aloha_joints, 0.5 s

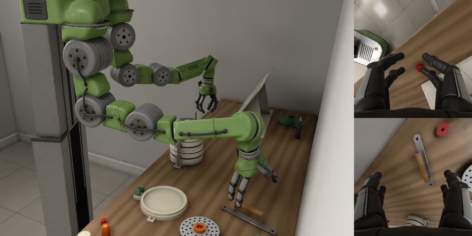R joints 17 5 67 33 157 117 -87, 609 -283 121, 22 23 -95, -80 -52 -31, 126, tips 18 -74 147, 18 74 147, -18 74 147, -18 -74 147. L joints 37 8 61 31 137 124 -51, 483 499 76, 0 0 -100, 88 48 0, 37, tips 19 27 146, 18 -26 146, -18 -26 146, -18 26 147. Torso joints 740. Base. Camera 399 -1161 724, -4 92 -39, 100 6 3
[0.647, 0.141, 1.065, 0.535, 2.388, 2.159, -0.897, 0.29, 0.019, 0.027, 0.146, 0.018, -0.026, 0.146, -0.018, -0.026, 0.146, -0.018, 0.026, 0.147, 0.293, 0.081, 1.172, 0.572, 2.742, 2.045, -1.514, 1.00, 0.018, -0.074, 0.147, 0.018, 0.074, 0.147, -0.018, 0.074, 0.147, -0.018, -0.074, 0.147, 0.740, 0.000, 0.000, 0.000]

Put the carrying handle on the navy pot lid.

[0.647, 0.141, 1.064, 0.535, 2.388, 2.159, -0.896, 0.29, 0.019, 0.026, 0.146, 0.018, -0.026, 0.147, -0.018, -0.026, 0.146, -0.018, 0.026, 0.146, 0.314, 0.109, 1.152, 0.545, 2.760, 2.036, -1.627, 0.91, 0.018, -0.064, 0.147, 0.018, 0.064, 0.147, -0.018, 0.063, 0.147, -0.018, -0.063, 0.147, 0.740, 0.000, 0.000, 0.000]
